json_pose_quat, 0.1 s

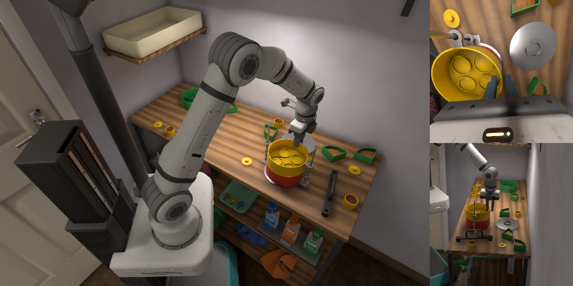R 512 309 123, 0 1 -100, 69 72 1, 19. Base. Camera 236 -379 810, -5 72 -70, 100 0 -7
{"arm": {"position": [0.512, 0.309, 0.123], "rotation": [0.001, -0.374, -0.927, -0.004], "gripper": 0.019}, "base": [0.000, 0.000, 0.000]}

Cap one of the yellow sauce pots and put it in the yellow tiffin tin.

{"arm": {"position": [0.509, 0.312, 0.145], "rotation": [0.001, -0.382, -0.924, -0.004], "gripper": 0.027}}
